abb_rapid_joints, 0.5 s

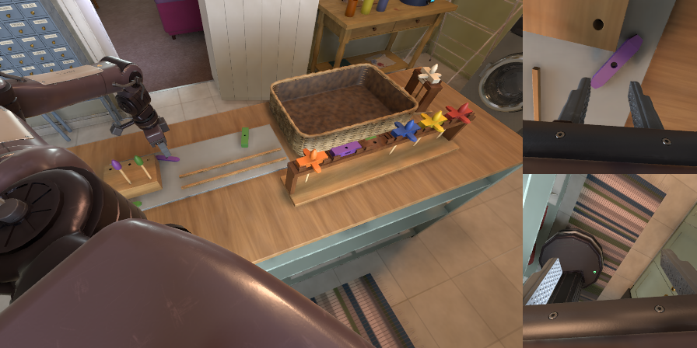R joints 141 50 -142 94 -79 29 122, 495 -363 1176, 0 0 -100, 0 -100 0, 110. L joints 96 92 -117 75 -65 8 49, 347 633 946, 6 -3 -100, 43 90 0, 41. Torso joints 838. Base. Head 36 54. Camera 116 48 1542, 47 34 -81, 59 -80 0
T_ROB_R: MoveAbsJ [140.6,50.4,-141.5,93.7,-79.5,28.9,122.0], vmax, fine, tool0;
T_ROB_R: g_MoveTo 110.0;
T_ROB_L: MoveAbsJ [95.6,91.8,-117.5,74.7,-65.3,7.9,49.1], vmax, fine, tool0;
T_ROB_L: g_MoveTo 41.2;
Set_torso [838.2];
Set_base [0.0,0.0,0.0];
Set_head [36.4,54.2];

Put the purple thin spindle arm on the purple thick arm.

T_ROB_L: MoveAbsJ [91.8,88.7,-115.7,69.8,-66.5,15.5,4.2], vmax, fine, tool0;
T_ROB_L: g_MoveTo 32.5;
Set_base [0.0,-0.1,0.0];
